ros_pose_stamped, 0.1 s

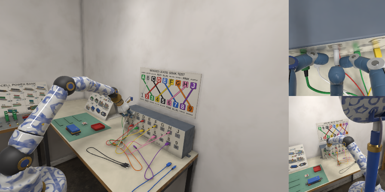R 728 120 129, 57 -8 -82, -53 -79 -29, 23, tips 0 -25 138, 11 7 138, 18 -10 96. Base. Camera 30 -677 561, 70 67 -24, 70 -71 6
pose: {position: {x: 0.7277, y: 0.1202, z: 0.1286}, orientation: {x: -0.899, y: 0.315, z: -0.298, w: 0.059}}
gripper: {position: 0.0227}
thumb: {thumb_x: 0.0000, thumb_y: -0.0246, thumb_z: 0.1381}
index: {index_x: 0.0108, index_y: 0.0067, index_z: 0.1378}
middle: {middle_x: 0.0178, middle_y: -0.0104, middle_z: 0.0955}
base: {forward: 0.0000, left: 0.0000, turn_left: 0.000}

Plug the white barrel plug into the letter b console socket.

pose: {position: {x: 0.7284, y: 0.1218, z: 0.1280}, orientation: {x: -0.899, y: 0.315, z: -0.298, w: 0.059}}
gripper: {position: 0.0221}
thumb: {thumb_x: 0.0000, thumb_y: -0.0240, thumb_z: 0.1377}
index: {index_x: 0.0118, index_y: 0.0037, index_z: 0.1398}
middle: {middle_x: 0.0178, middle_y: -0.0104, middle_z: 0.0954}
base: {forward: 0.0001, left: 0.0001, turn_left: 0.000}
